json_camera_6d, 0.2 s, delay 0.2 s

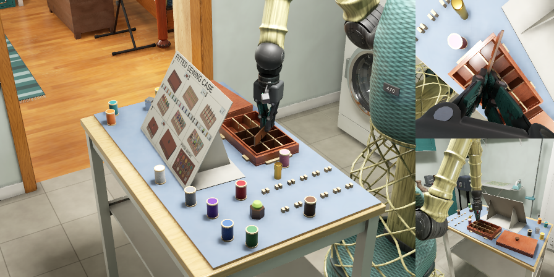R 188 -47 1869, 2 86 52, -87 -23 43, 3. Base. Camera 1032, -3 -86 -51
{"arm": {"position": [0.188, -0.047, 1.869], "rotation": [-0.487, 0.459, -0.743, -0.873, -0.234, 0.428], "gripper": 0.003}, "base": [0.000, 0.000, 0.000]}

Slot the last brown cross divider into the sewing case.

{"arm": {"position": [0.166, -0.081, 1.930], "rotation": [-0.728, 0.369, -0.578, -0.685, -0.364, 0.631], "gripper": 0.000}, "base": [0.000, 0.000, 0.000]}
